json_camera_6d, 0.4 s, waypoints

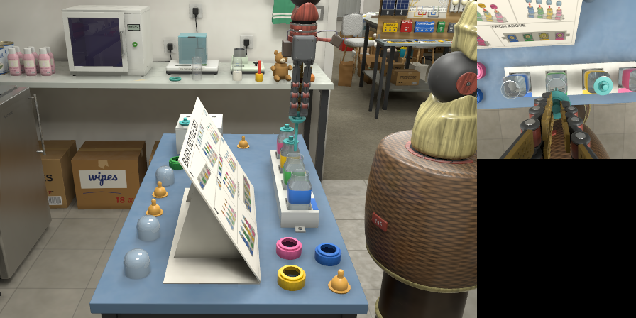R 148 -127 1142, -1 92 39, 0 -39 92, 10. Base. Camera 578, 1 -92 -39
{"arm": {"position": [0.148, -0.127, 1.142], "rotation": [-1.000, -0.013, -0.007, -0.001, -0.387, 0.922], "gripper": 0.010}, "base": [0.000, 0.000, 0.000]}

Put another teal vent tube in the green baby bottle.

{"arm": {"position": [0.148, -0.086, 1.160], "rotation": [-1.000, -0.013, -0.007, -0.001, -0.387, 0.922], "gripper": 0.000}, "base": [0.000, 0.000, 0.000]}
